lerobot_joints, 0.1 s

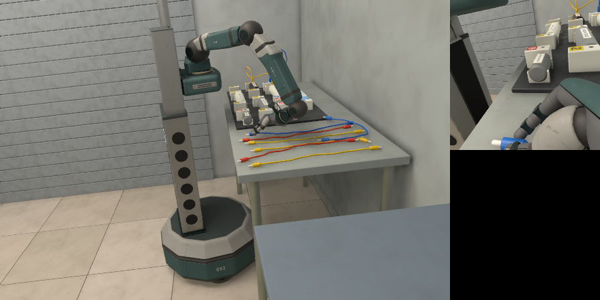R joints 56 72 78 89 -115, 221 -309 833, -76 16 -63, 22 97 -3, 1, tips 18 34 125, 16 56 126, 7 45 63. Torso joints 686. Base. Camera -168 -1700 1371, 16 91 -39, 97 -22 -10
{"j1.pos": 56.3, "j2.pos": 71.5, "j3.pos": 77.9, "j4.pos": 89.5, "j5.pos": -114.5, "grip.pos": 1, "thumb_x.pos": 17.5, "thumb_y.pos": 34.4, "thumb_z.pos": 124.6, "index_x.pos": 16.0, "index_y.pos": 56.0, "index_z.pos": 125.6, "middle_x.pos": 6.7, "middle_y.pos": 44.8, "middle_z.pos": 63.0, "t1.pos": 686.0, "forward.pos": 0.0, "left.pos": 0.0, "turn_left.pos": 0.0}

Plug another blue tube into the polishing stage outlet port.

{"j1.pos": 49.4, "j2.pos": 60.6, "j3.pos": 91.4, "j4.pos": 82.1, "j5.pos": -112.0, "grip.pos": 0, "thumb_x.pos": 17.3, "thumb_y.pos": 52.0, "thumb_z.pos": 118.6, "index_x.pos": 19.0, "index_y.pos": 39.4, "index_z.pos": 118.7, "middle_x.pos": 6.6, "middle_y.pos": 44.8, "middle_z.pos": 62.8, "t1.pos": 686.1, "forward.pos": 0.0, "left.pos": 0.0, "turn_left.pos": 0.0}
